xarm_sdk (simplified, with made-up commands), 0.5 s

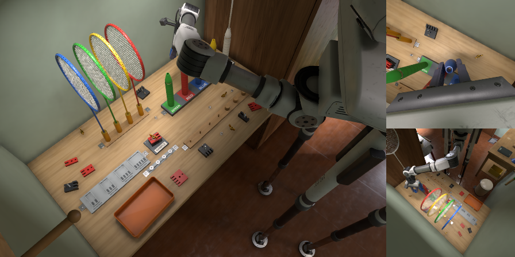R 763 -337 204, 34 6 -94, 17 -99 0, 28. Base. Camera 455 554 1092, 12 -51 -85, -97 -23 0
arm.set_servo_cartesian([763.2, -336.8, 204.2, 180.0, -20.3, 9.8])
arm.set_gripper_position(219)
base.move(0.0, 0.0, 0.0)

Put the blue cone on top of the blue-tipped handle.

arm.set_servo_cartesian([674.0, -351.0, 263.9, 180.1, -20.1, 9.9])
arm.set_gripper_position(191)
base.move(0.0, 0.1, 0.0)
